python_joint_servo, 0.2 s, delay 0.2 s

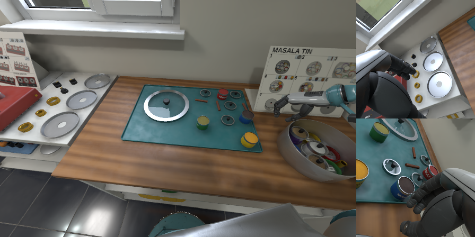R joints 135 106 -124 104 104 -59 -38, 408 -487 111, 3 2 -100, 83 55 3, 23, tips 15 28 124, 24 66 125, 6 66 125. L joints 35 105 18 113 105 -89 26, 387 415 398, 0 0 -100, -100 0 0, 96, tips 15 12 123, 21 -106 124, 4 -106 125. Torso joints 247. Base. Head -11 50. Camera 168 -15 496, 62 -13 -77, -20 -98 0
right.servo_j([2.360, 1.844, -2.171, 1.816, 1.820, -1.038, -0.670])
right.gripper.move(0.023)
right.move_thumb(0.015, 0.028, 0.124)
right.move_index(0.024, 0.066, 0.125)
right.move_middle(0.006, 0.066, 0.125)
left.servo_j([0.602, 1.833, 0.311, 1.965, 1.836, -1.545, 0.459])
left.gripper.move(0.096)
left.move_thumb(0.015, 0.012, 0.123)
left.move_index(0.021, -0.106, 0.124)
left.move_middle(0.004, -0.106, 0.125)
torso.move(0.247)
base.move(0.000, 0.000, 0.000)
head.move(-0.199, 0.881)

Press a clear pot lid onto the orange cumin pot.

right.servo_j([2.269, 1.588, -2.268, 1.912, 1.750, -0.755, -0.401])
left.servo_j([0.603, 1.831, 0.311, 1.965, 1.836, -1.545, 0.459])
